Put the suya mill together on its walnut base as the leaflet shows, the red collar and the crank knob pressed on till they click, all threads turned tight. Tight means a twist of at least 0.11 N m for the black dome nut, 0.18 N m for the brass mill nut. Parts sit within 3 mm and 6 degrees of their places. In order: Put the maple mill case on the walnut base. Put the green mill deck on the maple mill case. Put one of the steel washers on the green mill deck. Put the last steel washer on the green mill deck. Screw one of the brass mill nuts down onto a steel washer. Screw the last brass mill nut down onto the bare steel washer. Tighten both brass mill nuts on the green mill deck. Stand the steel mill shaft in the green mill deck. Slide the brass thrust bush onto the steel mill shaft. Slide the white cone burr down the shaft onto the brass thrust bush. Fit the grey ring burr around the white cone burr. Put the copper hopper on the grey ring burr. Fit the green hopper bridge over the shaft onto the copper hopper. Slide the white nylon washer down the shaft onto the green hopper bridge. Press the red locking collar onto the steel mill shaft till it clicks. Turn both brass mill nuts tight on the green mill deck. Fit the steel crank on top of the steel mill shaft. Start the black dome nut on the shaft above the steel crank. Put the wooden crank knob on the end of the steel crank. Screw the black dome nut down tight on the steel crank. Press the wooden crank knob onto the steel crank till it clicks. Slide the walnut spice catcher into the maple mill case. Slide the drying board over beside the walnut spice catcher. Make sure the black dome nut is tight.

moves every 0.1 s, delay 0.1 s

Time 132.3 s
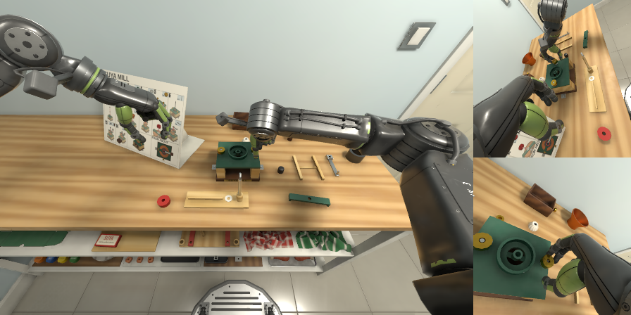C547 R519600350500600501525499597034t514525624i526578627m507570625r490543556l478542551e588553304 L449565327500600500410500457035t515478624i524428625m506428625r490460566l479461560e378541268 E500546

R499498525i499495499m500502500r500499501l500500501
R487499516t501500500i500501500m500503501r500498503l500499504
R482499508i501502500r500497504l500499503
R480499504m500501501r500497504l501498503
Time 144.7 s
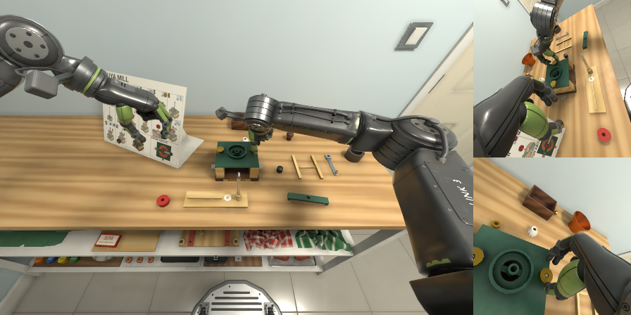C546 R515601358500600500524500597038t507516624i524568625m506569625r490540566l479539559e581553307 L448565328500600500410500457035t515478624i524428625m506428625r490460566l479461560e377541269 E500546

R496499477t506509499
R512499481t500502500
R523500485t498499500m500495499
R527500487m499491498e522499491
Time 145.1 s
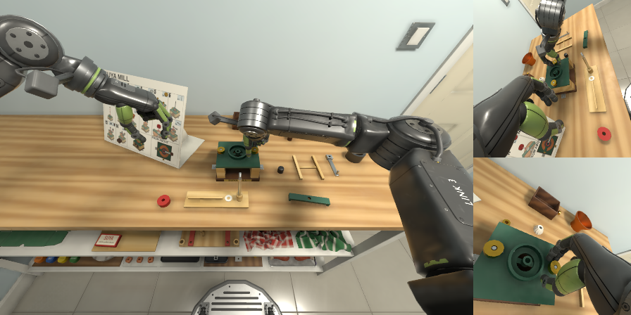C547 R514600352500600501525499597032t518526624i524569625m507577627r490540566l479539559e583554306 L449565328500600500410500457035t515478624i524428625m506428625r490460566l479461560e378541268 E500546

R523500498m499490498e516497493
R513499517t499499500i498489499m500497500
R500499525i499494499m500501500
R488499517i500499500
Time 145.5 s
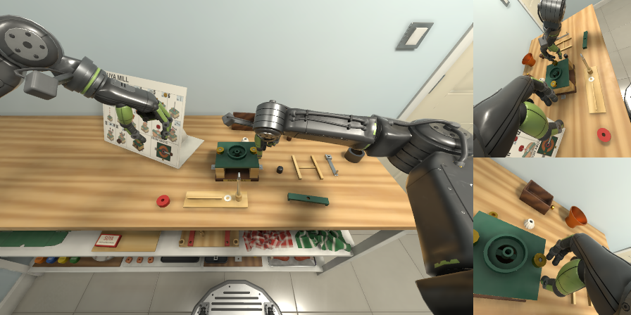C546 R521601354500600501525499597029t516525624i524569625m506567625r490540566l479539559e588553304 L448565328500600500410500457035t515478624i524428625m506428625r490460566l479461560e377541269 E500546

R483500508i500501500m500502500
R481499504
R485499498t510505500
R496499489t513509500
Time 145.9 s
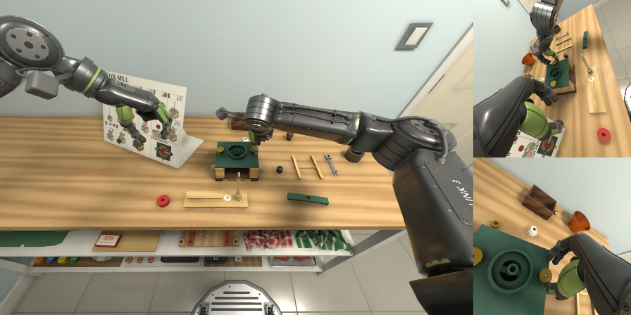C546 R516601359501600500525500597037t505517624i523569625m506569625r490540566l479539559e582554307 L448565328500600500410500457035t515478624i524428625m506428625r490460566l479461560e377542269 E500546

R505499487t510511499
R506499491t503505499
Rt498500500
hold
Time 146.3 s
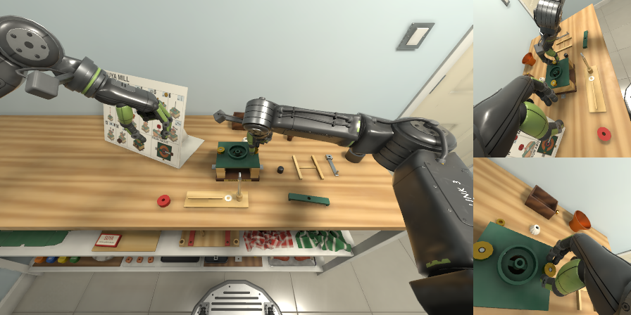C546 R516601354500600501525499597027t519527624i523569625m506569625r490540566l479539559e584554306 L448565328500600500410500457035t515478624i524428625m506428625r490460566l479461560e378541268 E500546

Rt497498500
R495499497t499498500
R487499494e488497504
R491499491
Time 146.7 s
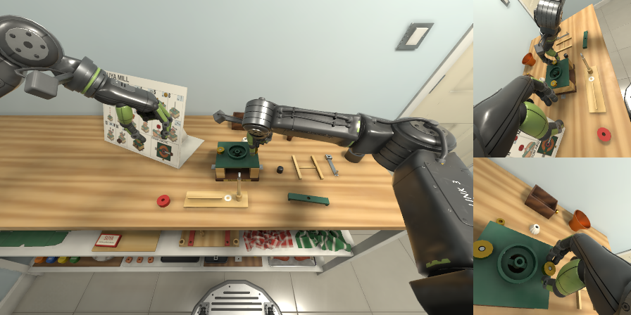C546 R515601354500600501525500597029t515525624i523569625m506570625r490540566l479539559e583554306 L448565328500600500410500457035t515478624i524428625m506428625r490460566l479461560e378541269 E500546

R507499488m500497500
R519499487m500493499
R526500488i500499500m500490498
R524500498i498493499m500489497
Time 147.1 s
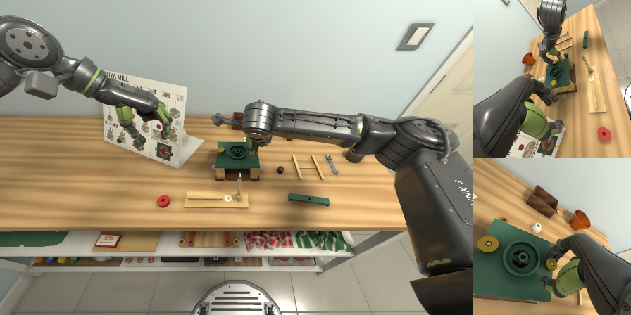C547 R516600351500600501525499597037t515524624i525575626m507577627r490540566l479539559e585553305 L448566328500600500410500457035t515478624i524428625m506428625r490460566l479461560e378541268 E500546

R516500516i497487499m500496499
R501499524m500501500
R488500517i500499500m500503501
R482499509i500502500e482498507
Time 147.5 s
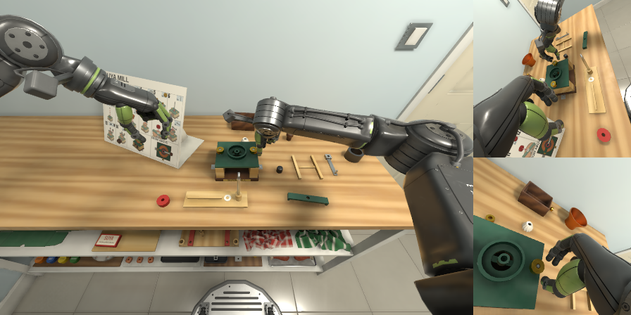C546 R521601356500600500525500597028t515524624i523567625m506567625r490540566l479539559e587554305 L448565328500600500410500457035t515478624i524428625m506428625r490460566l479461560e377541269 E500546

R480498505t503502501e481497507
R479499496t510504501e483499506
R480498482t518506502e488500504
R492498478t516510500e499498500
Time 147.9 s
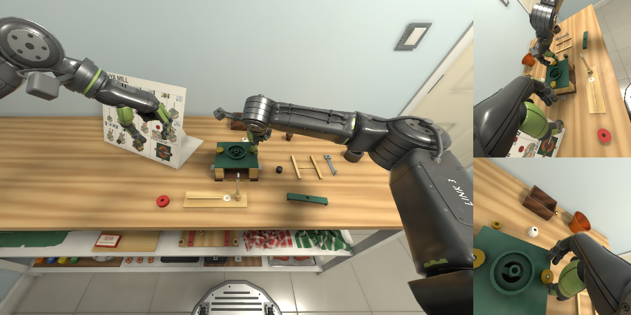C546 R513601358500600500524500597037t505517624i523569625m506569625r490540566l479539559e580554307 L448566328500600500410500457035t515478624i524428625m506428625r490460566l479461560e377542269 E500546

R510499481t503503500
R523499485t497500500
R529500487t496498500m498490498
R528500498m499487497
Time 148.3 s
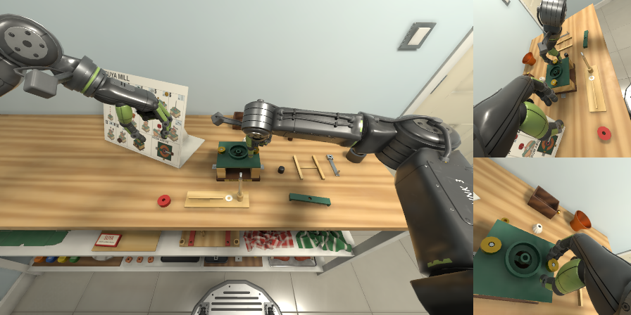C547 R515600351499600501524499597035t518526625i526572626m507579627r490540566l479539559e586553305 L449565328500600500410500457035t515478624i524428625m506428625r490460566l479461560e379541268 E500546

R520500516i495489499m499489497
R503499524i498493499m500499500
R488500517i500499500m500503501
R481500509
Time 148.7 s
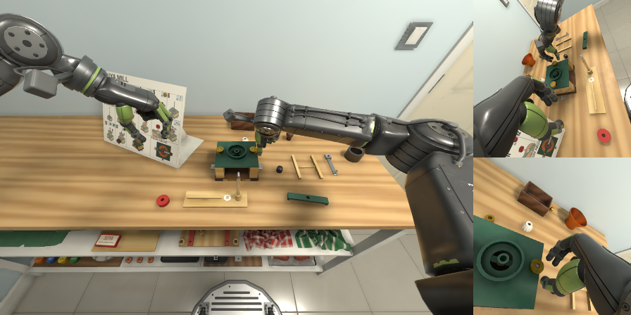C546 R521600356500600500525500597028t516524625i523568625m506566624r490540566l479539559e587554305 L448565328500600500410500457035t515478624i524428625m506428625r490460566l479461560e377541269 E500546

R479499505t502501500
R485498498t509500500i500503500m500503500
R495498488t516504501e500498500
R503498486t515506500e508496497
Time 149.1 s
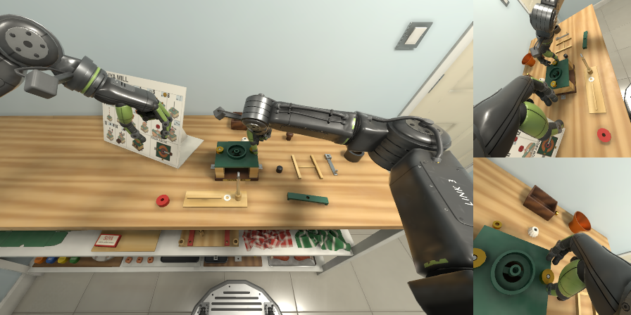C546 R514601358500600500524500597038t506517624i524569625m506570625r490540566l479539559e581554307 L448565328500600500410500457035t515478624i524428625m506428625r490460566l479461560e377541269 E500546

R505499491t505503500
R503499496t498501500
Rt496500500
hold
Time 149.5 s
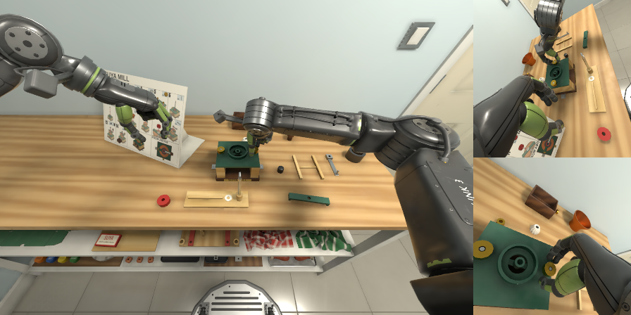C546 R516600354500600501525499597034t518522625i523571625m506572625r490540566l479539559e584553306 L448565328500600500410500457035t515478624i524428625m506428625r490460566l479461560e378541269 E500546

hold
R502499499501494504500t499497500i500503500m500503500 L506503503498492499500t500503500i500498500m500498500
R503499499501488508500 L511507506496483498500
R504499499501486510500 L515510508496478497500i500498500m500498500
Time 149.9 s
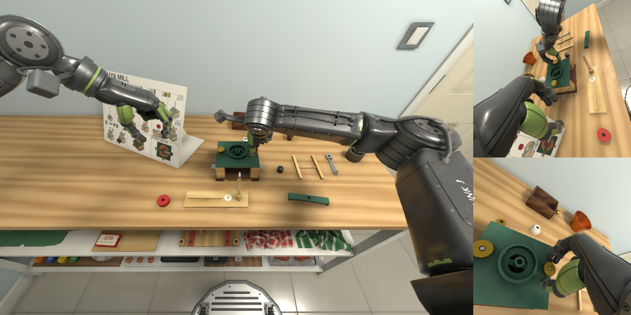C546 R516600355498600501521500598036t516522624i523572625m506572625r490540566l479539559e586553305 L449566329501600499412500453036t515478624i524428625m506427625r490460566l479461560e378541269 E500546

R504499499501486510500 L517511510496475496500
R503498499501486510500 L517512510496474496500
R502499499500486510500 L516512510496473495500e505495507
R503499500500486509500 L516511510497473494500
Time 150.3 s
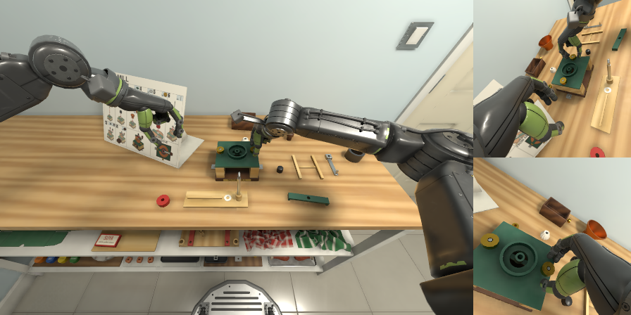C546 R516600355483599500500500600040t515520624i523574625m506575625r490540566l479539559e596557300 L456571333508599493434500425040t515481624i524426625m506426625r490460566l479461560e379541272 E500546

R503499500499486509500 L516511509497473494500
R503499500498487510500 L516512509498473494500
R503499500498487510500 L516513509499473494500
R503498501498486509500 L516512509499473493500
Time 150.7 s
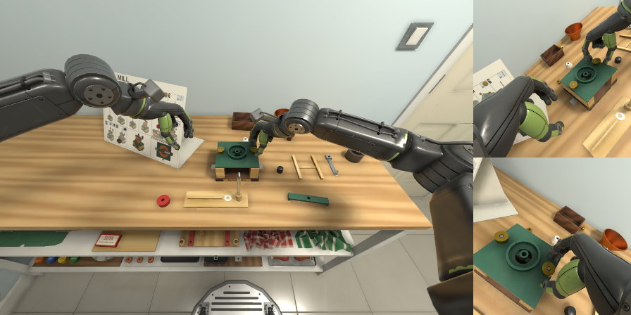C546 R516600355470595493479500598040t515520624i523574625m506575625r490540566l479539559e603561295 L463577338520598494470500405040t515481624i524426625m506426625r490460566l479461560e382540276 E500546

R502499501497486509500 L516512509500473493500
R502499501497488508500 L516512508500473493500e517497519
R502500500498489507500 L516512508501473493500
R501498499499493504500 L517512508502473493500
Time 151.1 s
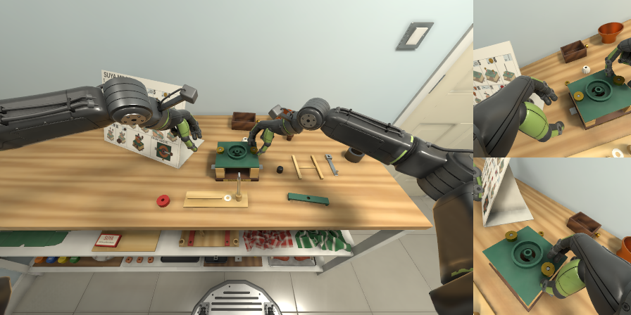C546 R517600355460590482460500592040t515520624i523574625m506575625r490540566l479539559e605564293 L470583342531595503510500400040t515481624i524426625m506426625r490460566l479461560e388539283 E500546

L516512507503474493500
R500499499500500500500 L514510506503474494500
L511508504503474494500e530502522
R500499499 L510507503504477495500e528501519
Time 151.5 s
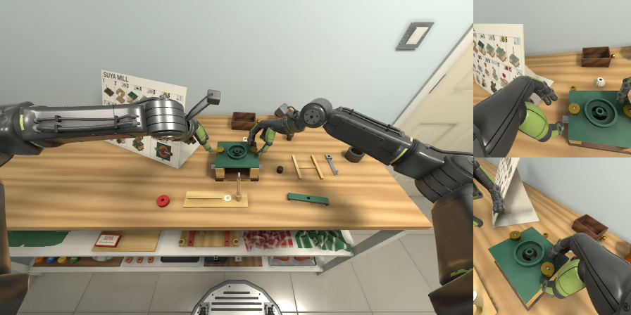C546 R517600355458588479454500589040t515520624i523574625m506575625r490540566l479539559e605565292 L477588347535592520548500412040t515481624i524426625m506426625r490460566l479461560e399541293 E500546

L510509504503481496500
L512515507502489498500
L513520509
L511519508
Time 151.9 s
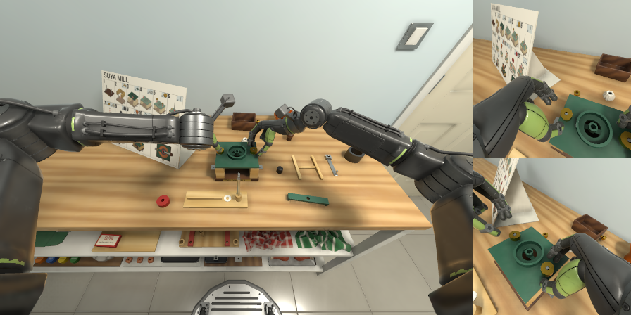C546 R517600355458588479454500589040t515520624i523574625m506575625r490540566l479539559e605566292 L482593350533588533570500429040t515481624i524426625m506426625r490460566l479461560e410543301 E500546

L507515505
L503508502
hold
hold
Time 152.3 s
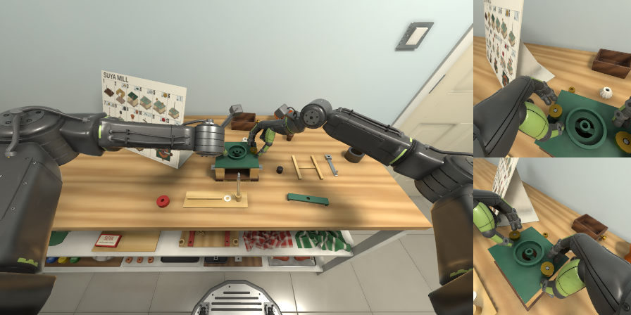C546 R517600355458588479454500589040t515520624i523574625m506575625r490540566l479539559e605566292 L485600353533588533570501429040t515481624i524426625m506426625r490460566l479461560e414547303 E500546

hold
hold
R499499499 L499499499
R498499499
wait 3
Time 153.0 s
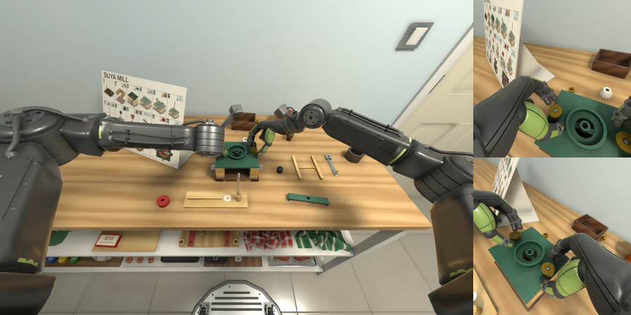C546 R516600355458588479454500589040t515520624i523574625m506575625r490540566l479539559e605566293 L485600353533588533570501429040t515481624i524426625m506426625r490460566l479461560e414547303 E500546

R498502498t500504500i500498500m500498500 L499502500500500499500t501496500i500502500m500502499
R496505497t501512498i500495499m500495499r500500499l500501499 L500504501t501487498i499506499m500507498r500500498l500500498
Rt500506500i500495500m500495500r500500501l500500501 L500503500t500496500i500505500m500505500r500500501l500501500
Rt500503500i500496500m500495500r500500501l500500501 Lt500498501i500504501m500503501r500500501l500500501
Rt499496500i500496500m500496500 Lt499500501i500503501m500503501
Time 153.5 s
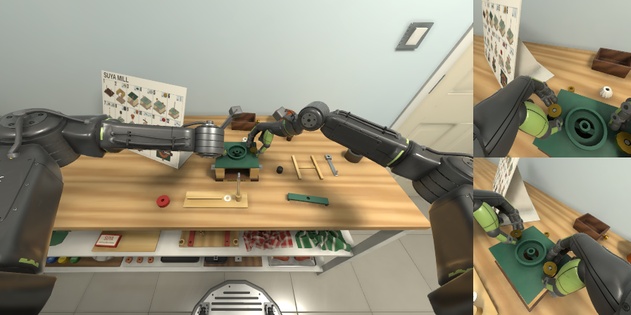C546 R516602354458588479454500589028t516527624i523570625m506570625r490540565l479539559e605566293 L485602353534588533570500429027t516472623i523430625m506431624r490460565l478461559e414548303 E500546

R500499499t500497500i500495500m500495500 Lt500497500i500505500m500505500
Ri500496500m500496500 Lt500496500i500507500m500505500
Ri500496500m501500500 Lt500496500i500502500m500500499
Ri500495500m500501500 Lt500494498i499504498m500504498l501500499
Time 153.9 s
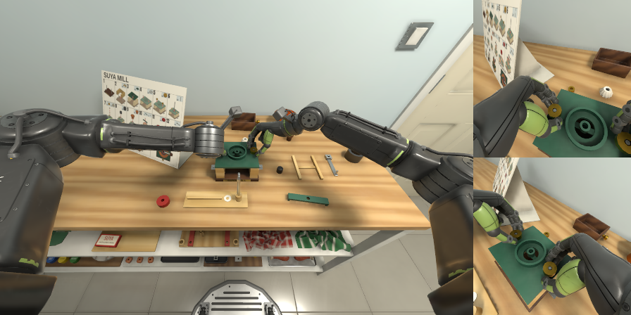C546 R516602355458588479454500589026t515524624i523565625m506566625r490540566l479539560e605566293 L485602353534588533570500429023t515472624i524434626m507434626r490460566l478461560e414548303 E500546

Rt500506499i500497499m500497499l500500499 Lt502479493i498511496m499511496r500500497l501500497
Rt502520495i499491497m499489496r500500497l500500498 L500499499t503474490i498515495m499514495
Rt503532488i497485494m499483493l501500497 Lr500500497l501500497
Rt503532487i497483494m499484493r500500497 Lt503473489i498515495m500514494r500500497l501500497
